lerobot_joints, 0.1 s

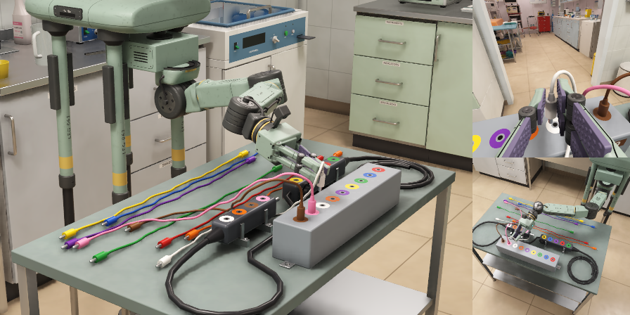R joints 1 105 92 70 147 62 -75, 952 -421 1009, 95 -20 -25, -22 -97 -5, 14. Torso joints 531. Base. Camera 1705 -1760 1576, -55 77 -33, 81 59 1
{"j1.pos": 1.3, "j2.pos": 105.0, "j3.pos": 92.0, "j4.pos": 70.1, "j5.pos": 146.8, "j6.pos": 61.7, "j7.pos": -74.9, "grip.pos": 12, "t1.pos": 530.9, "forward.pos": 0.0, "left.pos": 0.0, "turn_left.pos": 0.0}

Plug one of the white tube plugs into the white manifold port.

{"j1.pos": 3.0, "j2.pos": 103.4, "j3.pos": 96.3, "j4.pos": 69.9, "j5.pos": 157.5, "j6.pos": 62.5, "j7.pos": -88.1, "grip.pos": 0, "t1.pos": 531.3, "forward.pos": -0.1, "left.pos": -0.2, "turn_left.pos": 0.0}
